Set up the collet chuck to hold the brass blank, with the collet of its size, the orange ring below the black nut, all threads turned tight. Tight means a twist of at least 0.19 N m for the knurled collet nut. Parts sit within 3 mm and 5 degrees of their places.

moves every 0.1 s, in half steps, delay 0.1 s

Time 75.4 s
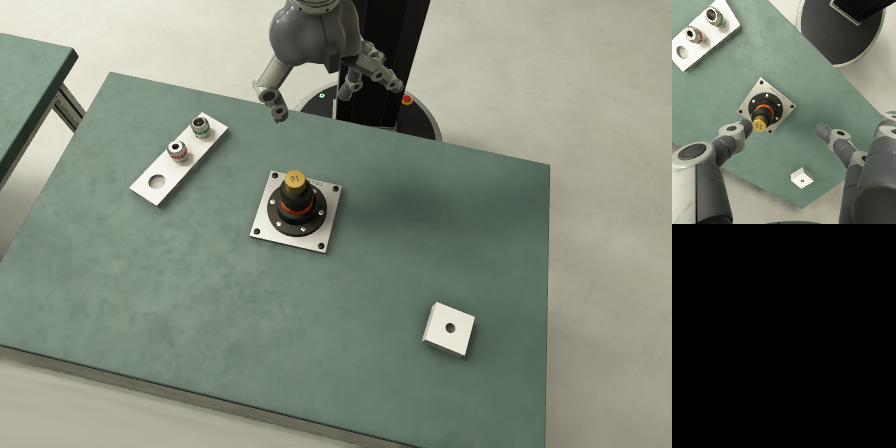C566 R504630355500600500592500540084t500445676i530623658m500553678r470625657e599561384

done
